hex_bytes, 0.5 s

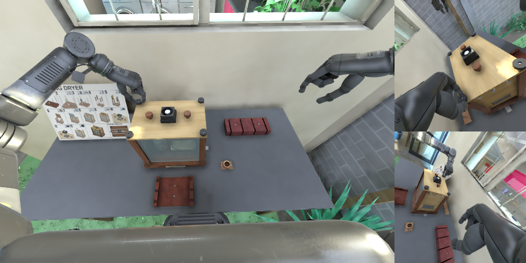R 329 268 318, -18 98 12, -81 -22 55, 25, tips 14 19 124, 15 74 125, 6 43 74, -10 40 66, -21 39 60. L -240 395 428, 1 100 0, -100 1 -8, 9, tips 16 -31 124, 15 -65 125, 6 -45 62, -10 -43 56, -22 -42 51. Base. Head -2 54. Camera 669, 0 82 57, 100 0 0

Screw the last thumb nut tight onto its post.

7FC802802800800800BF38008008008008008008008008008008008008008008007FD7FD8017FF7FECF1FFF800800800800800800800800800800800800800800800800800800800800
